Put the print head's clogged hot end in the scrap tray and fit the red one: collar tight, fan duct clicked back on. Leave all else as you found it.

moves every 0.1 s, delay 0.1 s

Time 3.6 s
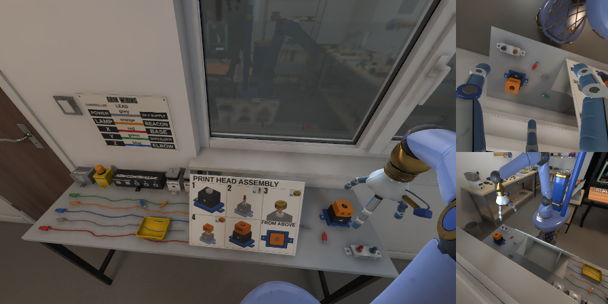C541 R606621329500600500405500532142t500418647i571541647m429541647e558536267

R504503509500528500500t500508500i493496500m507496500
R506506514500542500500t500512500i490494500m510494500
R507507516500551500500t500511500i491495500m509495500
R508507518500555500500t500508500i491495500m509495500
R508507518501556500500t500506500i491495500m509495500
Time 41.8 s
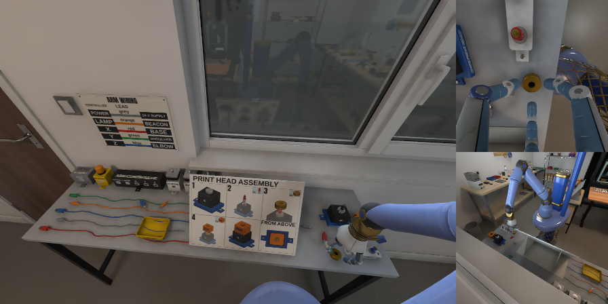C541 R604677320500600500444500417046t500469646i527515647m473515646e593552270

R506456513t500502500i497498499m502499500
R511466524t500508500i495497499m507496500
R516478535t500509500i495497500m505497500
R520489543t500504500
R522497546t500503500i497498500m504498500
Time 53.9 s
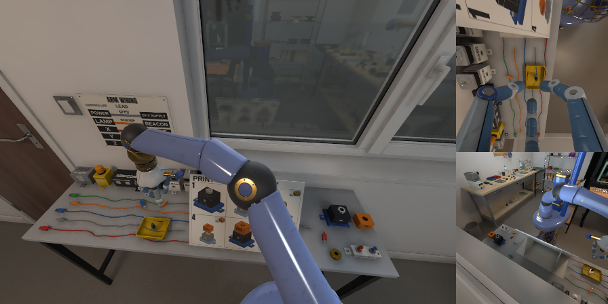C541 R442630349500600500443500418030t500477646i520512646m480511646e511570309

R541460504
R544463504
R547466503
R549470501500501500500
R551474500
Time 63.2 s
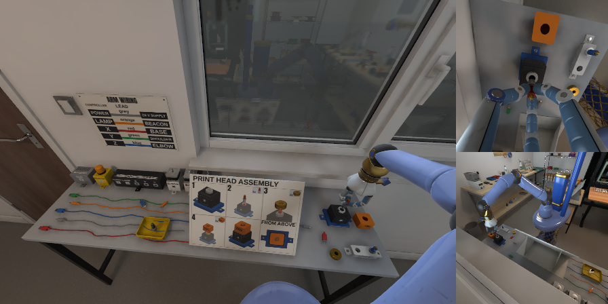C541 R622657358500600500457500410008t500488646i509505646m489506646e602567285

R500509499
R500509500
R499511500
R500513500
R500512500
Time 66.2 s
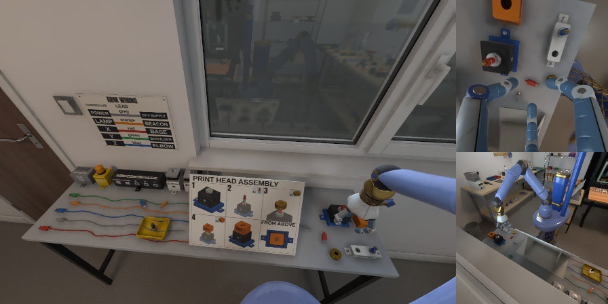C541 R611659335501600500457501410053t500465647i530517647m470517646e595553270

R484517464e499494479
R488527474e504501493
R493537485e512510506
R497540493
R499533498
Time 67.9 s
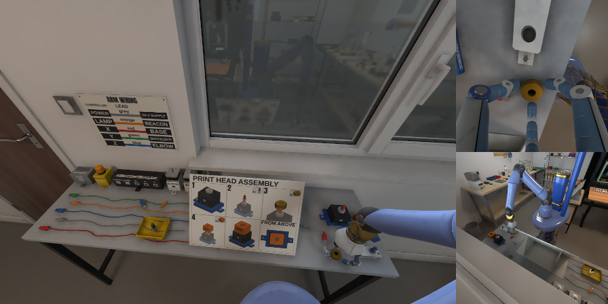C541 R604686320499600500457499410047t500468646i527516646m473516646e602559271

Rm498501501
Ri502501500
Rt500504500i497498500m503498500
Rt500509500i492495500m508495500
Rt500513500i489494500m511494500
Rt500505499i497498499m503498499
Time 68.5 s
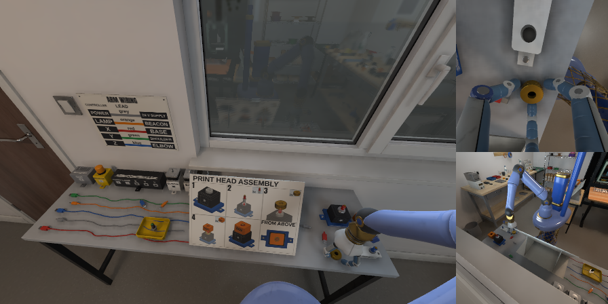C541 R604687320500600500457500410042t500471647i525515647m475515647e602560271

Rt500505498i494496497m506496497
Rt500509496i489493494m512493494
Rt500512494i484491492m516490492
Rt500512495
Rt500512495
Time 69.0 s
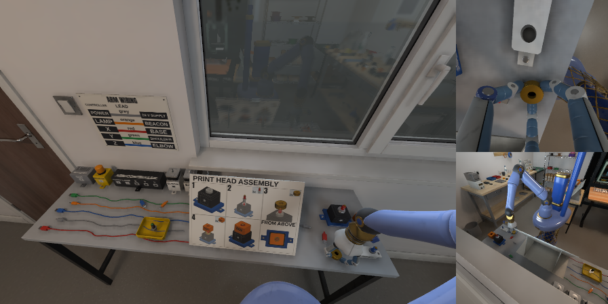C541 R604687320500600500457500410032t500476646i521512646m479512646e602560271

hold
Rt500512495m516491492
R500498500
R500490500
R500480500
R500467499
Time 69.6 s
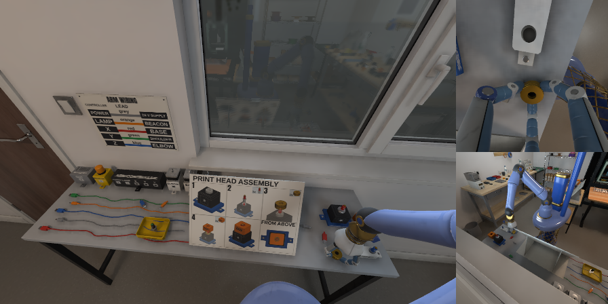C541 R604685320500600500457500410031t500477646i521512646m479512646e601559270

R500457500
R501452502
R503452507500499500500
R507461516500498501500
R512474527500497501500
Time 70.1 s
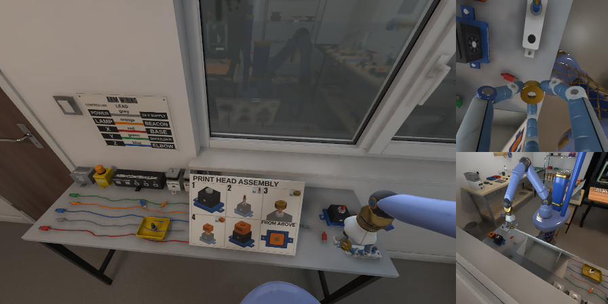C541 R605664321501600500458501409031t500477646i521512646m480512646e592549261

R518487538499496501500
R521495546500495500500
R522499549500495500500
R522500548500495500500
R520501544501496499500
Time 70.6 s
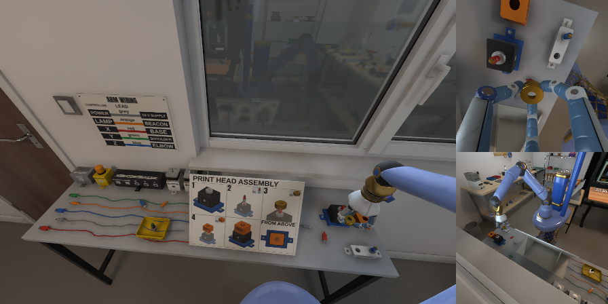C541 R614656341499600499465499407031t500477646i521512646m480512646e600557271

R517501538501496499500i484492493m515490493
R512503526
R507506514
R503504505
R501501502
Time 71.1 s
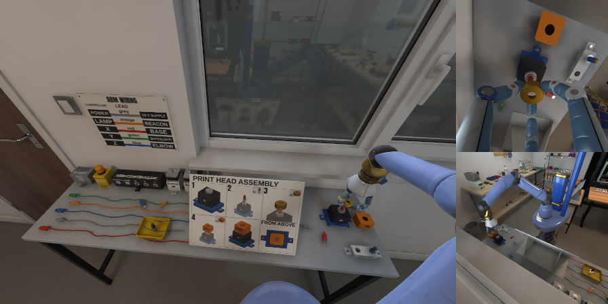C541 R622658358499600499470499405031t500477646i520512646m479512646e604569283

hold
hold
hold
R500507500501500500500
R501514500501500501500
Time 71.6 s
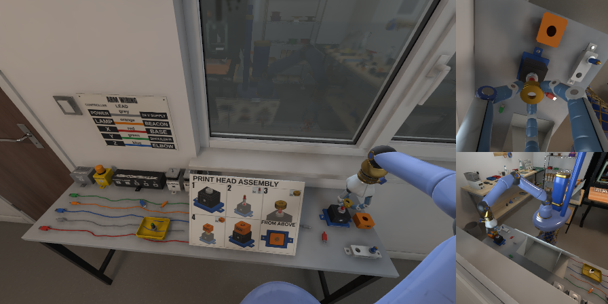C541 R622658358500600500470500405031t500477646i520512646m479512646e604569284

R501516500501500501500
R500515500
R500514500
R500513501
R499509500
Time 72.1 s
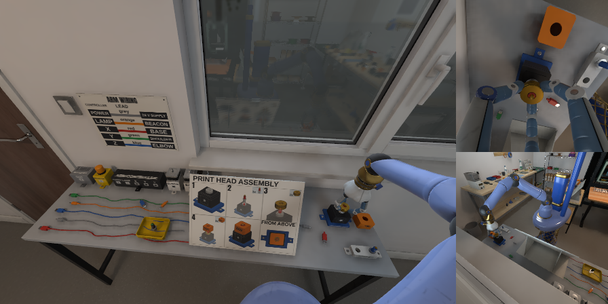C541 R622667358499600501470501405031t500477646i520512646m479512646e606572285

hold
hold
R500500498
R501500498
hold
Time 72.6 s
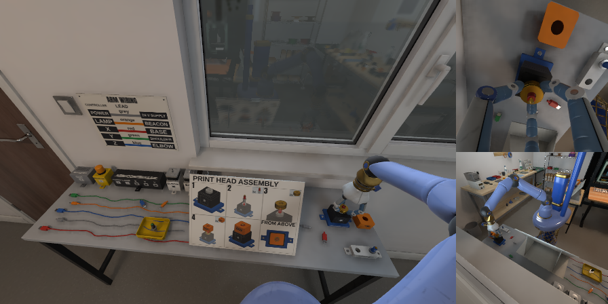C541 R622668358499600501470501405031t500476646i520512646m479512646e607573285

R502500501i486492494m517491492
hold
R500500500
R500501500
R500502500
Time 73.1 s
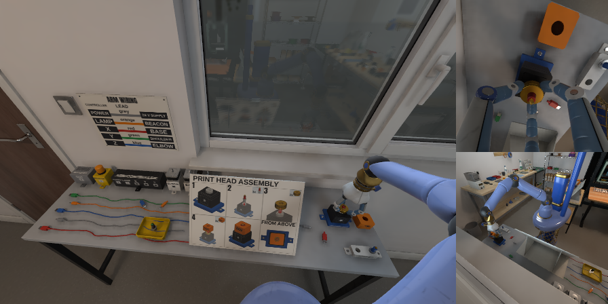C541 R622669358499600501470501405031t500477646i520512646m479512646e607573285

R500502500
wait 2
Rt500519491i477487487m525486485
Rt500525486i470483480m532482478
R500500500500513501500t500526486i470482480
R500500500499537501500i470482479m533482477
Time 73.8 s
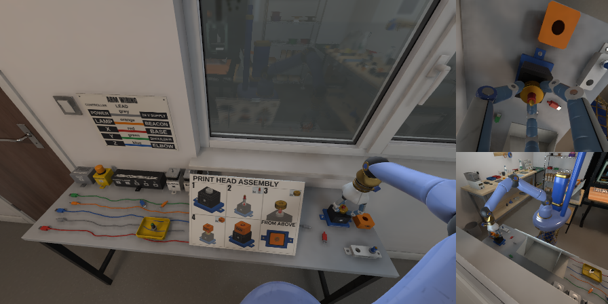C541 R622669358499600501468501405030t500477646i519512646m479512646e607574285

R500500500499554501500t500526486i469482479m533481477
R500500500499559501500i468482478m533480476
R500500500499560501500i467482477e490493507
R500500500498560501500
R500500500498560501500
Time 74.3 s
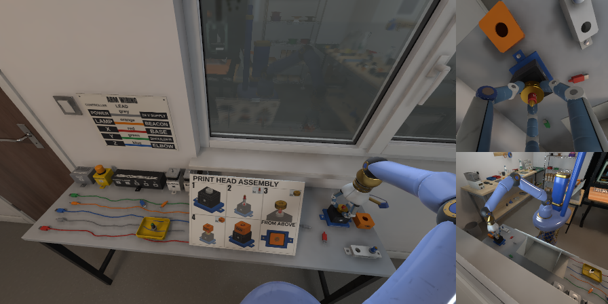C541 R622669358499600501403499475030t500478645i520511646m480513646e602570289

R500500500499560501500
R500500500499560501500
R500500500499560501500
R500500500499560501500
R500500501499560501500t500527485i466482476m533479475
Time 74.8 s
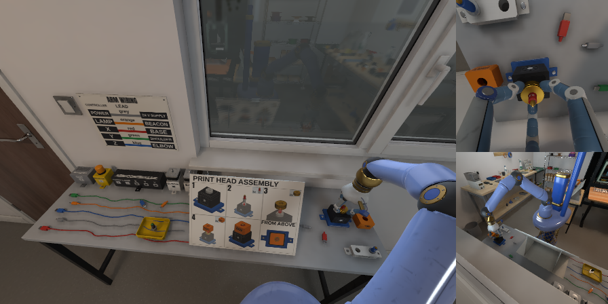C541 R622669358499600501434498575030t500478645i520511646m480513646e595566293

R500500501499560501500
R500500501499560501500
R500500500499560501500
R501500500499560501500
R501500501499560501500i465483475m532478476
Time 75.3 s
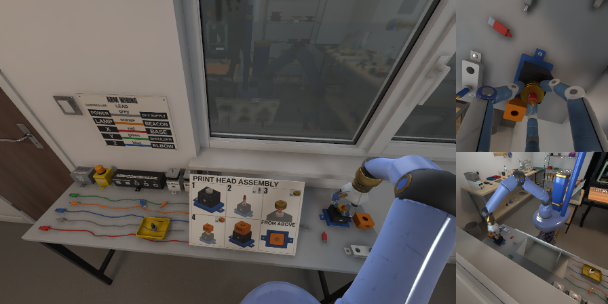C541 R622670358499600501526499596030t500478645i521511646m481513645e587564299

R501500500499560501500
R501500500500560500500
R501500500500560500500
R501500500499560500500
R501500500499560500500
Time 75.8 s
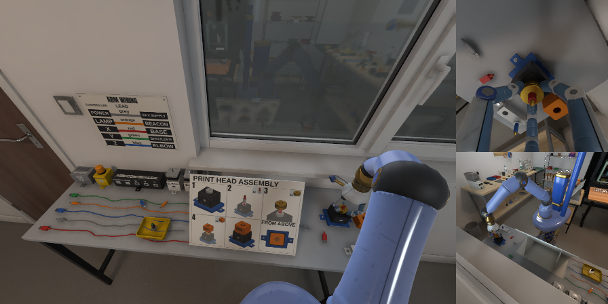C541 R622669358499600501598500520030t500477645i520511646m480512645e579564304

R501500500500560500500
R501500499500560500500
R501500499499560500500i465482475m534479475
R501500500499560500500
R500500499500560500500e489504508
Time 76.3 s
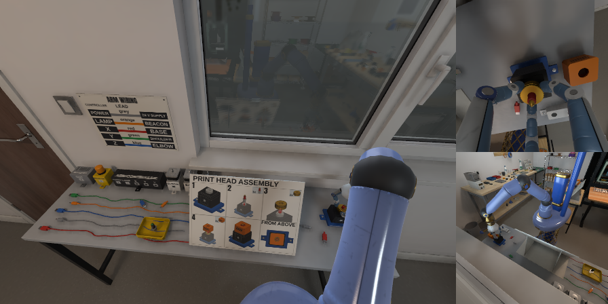C541 R622669358500600500553500415030t500477645i519512646m480511645e572566309

R500500499500560500500
R500500499499560500500
R500500499499560500500
R500500500499547500500
R500500500500524500500
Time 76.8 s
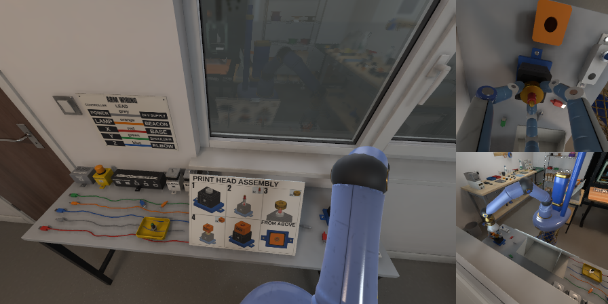C541 R622669358500600500450500413030t500478645i519512646m480511645e565569314

hold
Ri466482475m534480475
hold
Rt500514494i481490490m519489490
Rt500499500i499500500m500499500
Ri501500500m499500500
Rt500499500i501501500m499500500
Rt500499500i501501500m499500500
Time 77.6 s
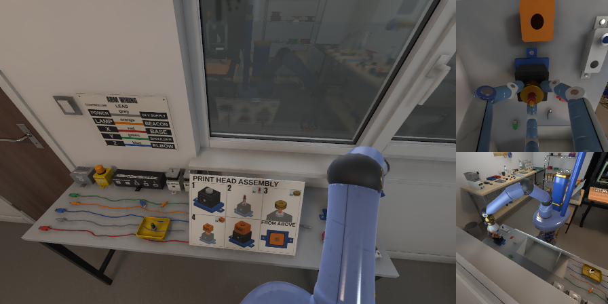C541 R622669358500600500440500420034t500475646i521513646m478513646e564569315

Rt500498500i501501500m499501500
Rt500493500i506503500m495503500
Rt500493500i506503500m495503500
Ri505502500
hold
R500500500500487500500
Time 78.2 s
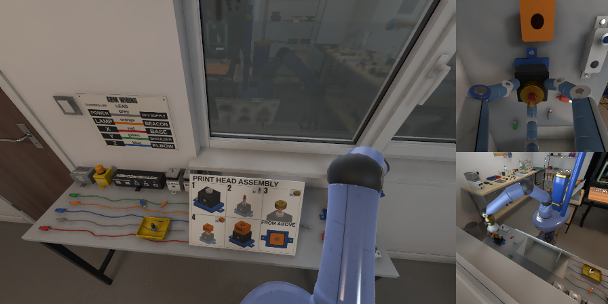C541 R622669358500600500440500420048t500468646i527516646m472516646e564569315

R500500500500464500500t500500501
R501499499500447499500
R501499499500441499500
R500499500500440500500
R500500500500440500500
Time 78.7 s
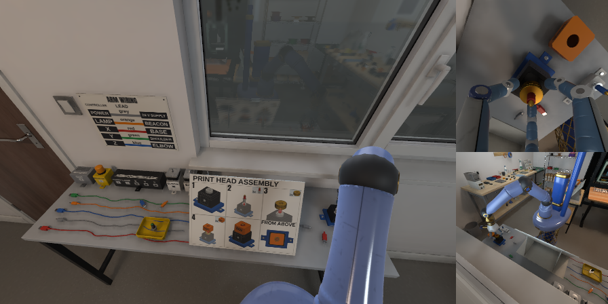C541 R622669358500600500514500401049t500468647i528516646m472516646e568567312

R500499500500440500500
R500499500500440500500
R500499500500440500500
R500500500501441500500
R500499500501441500500
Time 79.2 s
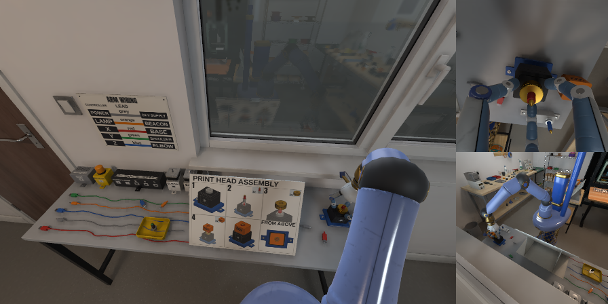C541 R622669358501600500595499468049t500468647i528516646m472516646e575565307

R500499500500441500500
R500500500500440500500
R500500500500440500500
R500500500500441500500
R500500500500441500500
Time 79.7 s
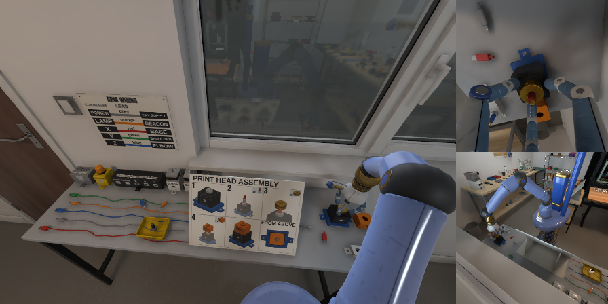C541 R622669358500600500572499569049t500468647i528516646m472516646e582564302

R500500500500441500500
R500499499500440500500
R500499499500440500500e517503489
R500500500500440500500
R501500500500441500500
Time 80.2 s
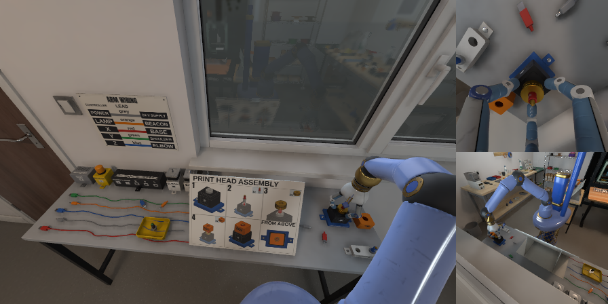C541 R622669358500600500471500596049t500468647i528516646m472516646e589565297

R500500500500441500500
R499499500501441500500
R500499500501441500500
R500500500501440499500
R500500500500440499500
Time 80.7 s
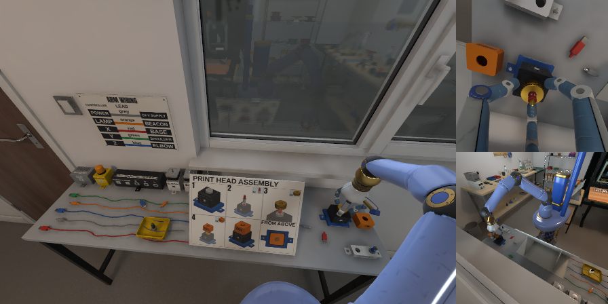C541 R622669358500600500402500519049t500468647i528516646m472516646e597567292

R500500500500440500500t500502500i499499500m501500500
R500500500500441500500t500507498i493496498m507496498
R500500499501441500500t500502500i498499500m501499500
R500499500501440500500t500507498i492496498m508496498
R500500500500453500500t500500501i501500501m499501501
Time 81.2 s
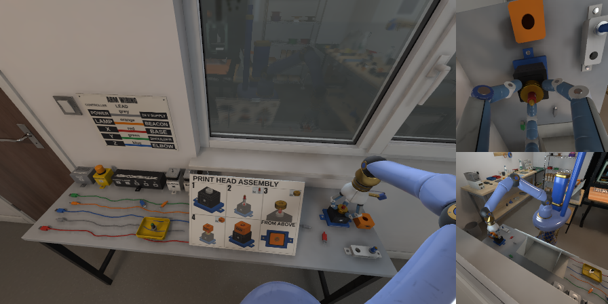C541 R622669358500600500438500421041t500472646i524514646m475514645e604571288

R500500500500477500500t500504501i498499501m502499501
R500500499500494500500i502501501m497502501
Rt500504500m498501501
R500500500t500507497i492495497m508495497
Rt500519491i477487488m524486488
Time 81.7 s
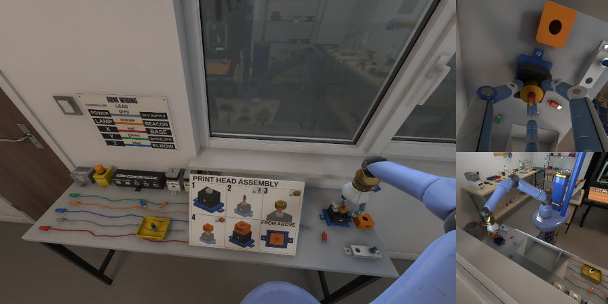C541 R622669358500600500467500406039t500475647i524514646m475515646e606573286

Rt500529484i466480477m535480477
Rt500530482i466481475m535480475
R500499499500513500500t500527485i469483479m531482479
R500499499500536500500t500521490i476487486m524486486e495495502
R500499499500554500500t500523488i473485483m527484483
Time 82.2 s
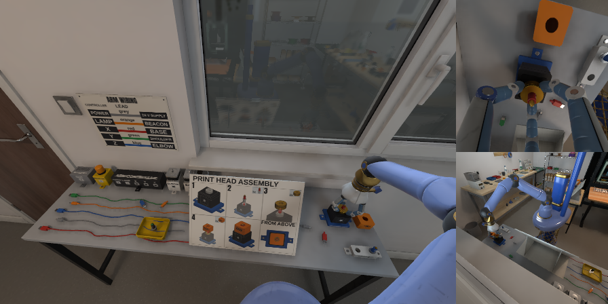C541 R622670358500600500460500408030t500477646i520511645m479512645e606573287

R500499500500560500500t500526486i470483480m531482480
R500499500499560500500t500529484i467481476m534480476
R500499500500560500500
R500499500500560500500m533480476
R500499500500560501500t500528484
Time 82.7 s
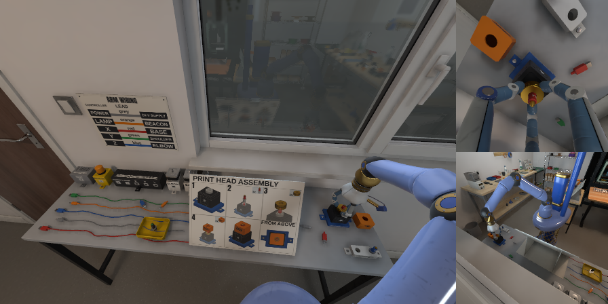C541 R622670358500600500401500488030t500478645i520511645m479512645e599569290

R500499501500560501500
R500499501499560500500
R500499501499560500500
R500499501500559500500
R501499501500559500500
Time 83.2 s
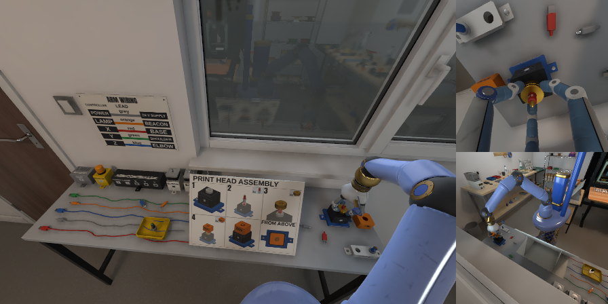C541 R622670358500600500454500589030t500478645i520511645m480512645e592565295

R501499501500560500500
R501499501500560500500
R501499500500560500500
R501499500500560500500
R501499500500560500500
